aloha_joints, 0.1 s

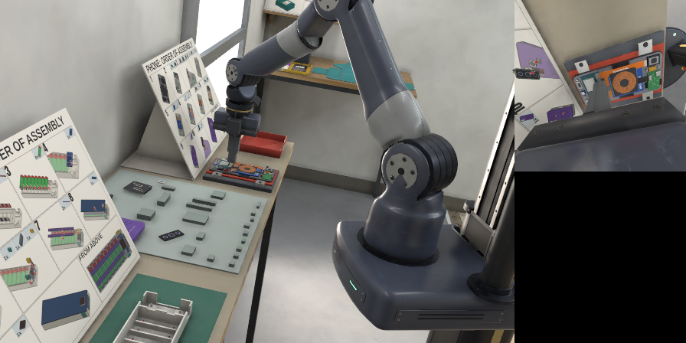R joints 57 48 78 0 54 54, 339 -421 40, 0 0 -100, -94 35 0, 0. Torso joints 525. Base. Camera 589 927 584, -21 -90 -39, -98 17 14
[0.987, 0.830, 1.363, 0.001, 0.944, 0.938, 0.00, 0.525, 0.000, 0.000, 0.000]

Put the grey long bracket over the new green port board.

[0.977, 0.819, 1.374, 0.001, 0.946, 0.944, 0.00, 0.525, 0.000, 0.000, 0.000]
